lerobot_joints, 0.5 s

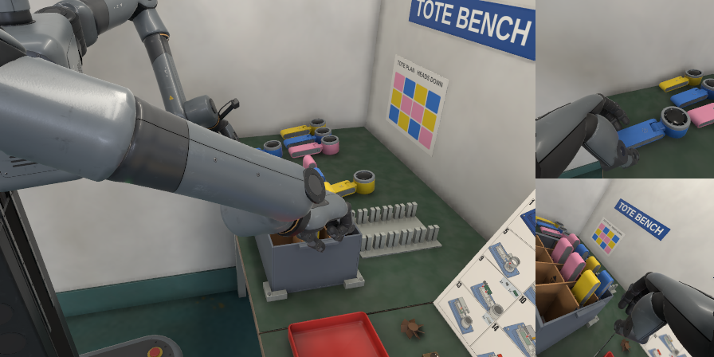R joints 16 116 -44 119 -119 -2 -139, 489 -329 964, 33 11 -94, 89 29 35, 18, tips 17 29 123, 25 64 124, 6 64 124, -13 41 66. L joints 89 71 -137 125 28 -70 -162, 512 323 847, 49 -9 -87, -8 -100 6, 44, tips 17 -16 124, 26 -77 125, 6 -77 125, -13 -40 66. Torso joints 672. Base. Camera 205 -813 1403, 29 81 -50, 94 -34 -1
{"right_j1.pos": 16.4, "right_j2.pos": 115.9, "right_j3.pos": -43.6, "right_j4.pos": 119.5, "right_j5.pos": -118.9, "right_j6.pos": -1.7, "right_j7.pos": -139.2, "right_grip.pos": 19, "right_thumb_x.pos": 16.6, "right_thumb_y.pos": 29.3, "right_thumb_z.pos": 123.2, "right_index_x.pos": 25.1, "right_index_y.pos": 64.2, "right_index_z.pos": 124.3, "right_middle_x.pos": 5.6, "right_middle_y.pos": 63.8, "right_middle_z.pos": 124.3, "right_ring_x.pos": -13.1, "right_ring_y.pos": 40.5, "right_ring_z.pos": 66.5, "left_j1.pos": 89.5, "left_j2.pos": 71.0, "left_j3.pos": -137.2, "left_j4.pos": 124.7, "left_j5.pos": 27.5, "left_j6.pos": -70.4, "left_j7.pos": -162.2, "left_grip.pos": 46, "left_thumb_x.pos": 17.3, "left_thumb_y.pos": -16.4, "left_thumb_z.pos": 123.8, "left_index_x.pos": 26.3, "left_index_y.pos": -77.4, "left_index_z.pos": 125.0, "left_middle_x.pos": 5.6, "left_middle_y.pos": -77.2, "left_middle_z.pos": 124.8, "left_ring_x.pos": -13.1, "left_ring_y.pos": -39.8, "left_ring_z.pos": 66.1, "t1.pos": 672.5, "forward.pos": 0.0, "left.pos": 0.0, "turn_left.pos": 0.0}

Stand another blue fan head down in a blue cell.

{"right_j1.pos": 17.0, "right_j2.pos": 115.7, "right_j3.pos": -44.3, "right_j4.pos": 119.5, "right_j5.pos": -118.6, "right_j6.pos": -1.7, "right_j7.pos": -139.8, "right_grip.pos": 19, "right_thumb_x.pos": 16.7, "right_thumb_y.pos": 29.4, "right_thumb_z.pos": 123.2, "right_index_x.pos": 24.8, "right_index_y.pos": 64.2, "right_index_z.pos": 124.3, "right_middle_x.pos": 5.6, "right_middle_y.pos": 63.5, "right_middle_z.pos": 124.3, "right_ring_x.pos": -13.3, "right_ring_y.pos": 40.8, "right_ring_z.pos": 65.9, "left_j1.pos": 84.5, "left_j2.pos": 71.4, "left_j3.pos": -135.6, "left_j4.pos": 122.1, "left_j5.pos": 21.8, "left_j6.pos": -71.2, "left_j7.pos": -164.2, "left_grip.pos": 46, "left_thumb_x.pos": 17.2, "left_thumb_y.pos": -16.5, "left_thumb_z.pos": 123.8, "left_index_x.pos": 26.8, "left_index_y.pos": -77.7, "left_index_z.pos": 124.9, "left_middle_x.pos": 5.6, "left_middle_y.pos": -77.3, "left_middle_z.pos": 124.7, "left_ring_x.pos": -13.2, "left_ring_y.pos": -39.8, "left_ring_z.pos": 66.0, "t1.pos": 673.1, "forward.pos": -0.1, "left.pos": 0.0, "turn_left.pos": 0.0}
